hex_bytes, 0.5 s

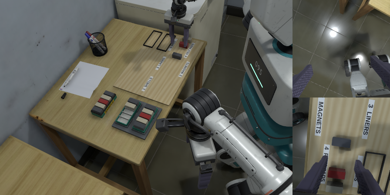R 66 959 1084, -1 100 -1, -89 0 46, 59. L 64 736 340, 0 100 0, -13 0 99, 128. Base. Camera 1036, -8 79 61, 99 10 0

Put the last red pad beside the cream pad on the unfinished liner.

5C27B88F9800800800893800800800800800800000800800800
